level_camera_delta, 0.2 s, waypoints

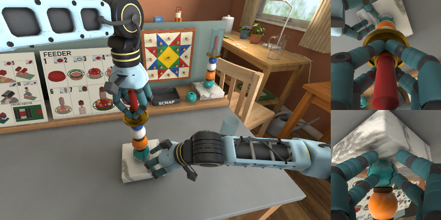R -39 442 301, -61 70 36, -51 -1 -86, 20, tips 18 -17 130, 19 20 130, -19 17 130, -19 -18 130. L -83 261 334, 1 100 0, -97 1 25, 0, tips 19 7 130, 19 -8 130, -19 -8 130, -19 8 130. Base. Head -11 38. Camera 504, 0 61 79, 100 0 0

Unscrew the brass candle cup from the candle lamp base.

R502505502501500499504t500497501i500499500m500502501r500498501 L500500500500432500500t499495498i500508496m500509495r500490495 B500500500
